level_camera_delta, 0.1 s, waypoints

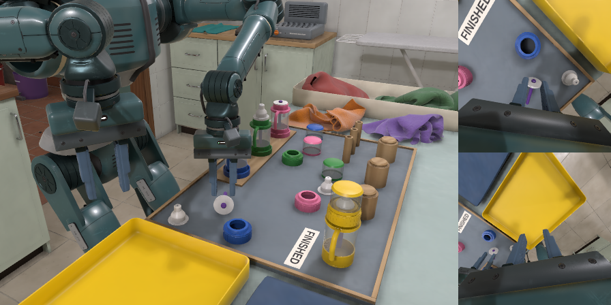R -169 276 470, 0 100 1, -89 0 -46, 34. L -14 417 692, 0 99 -14, -100 0 2, 26. Base. Camera 1291, 0 43 90, 100 0 0

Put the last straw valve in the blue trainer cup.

R500500500 L500520500501500501500 B500500500
